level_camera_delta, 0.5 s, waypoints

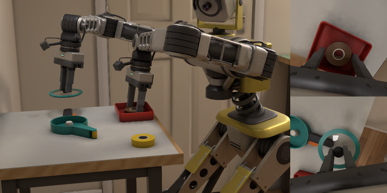R -265 356 1519, -14 98 -11, -63 0 77, 24. L -40 415 1485, -16 99 -7, -38 0 92, 71. Base. Camera 445, 0 25 97, 100 2 0

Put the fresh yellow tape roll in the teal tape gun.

R500500500500500500476 L507458430 B500500500
